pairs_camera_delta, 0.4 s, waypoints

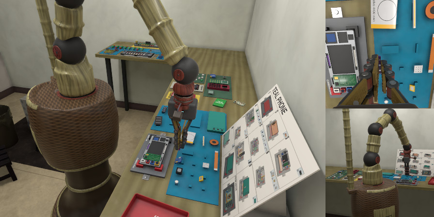R 65 126 799, -1 86 51, 97 13 -20, 4. Camera 577, 2 -86 -51

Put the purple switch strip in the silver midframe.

position x=-89 y=-12 z=+22 rotation rx=+0.1 ry=-0.4 rz=-0.1 grip=-4
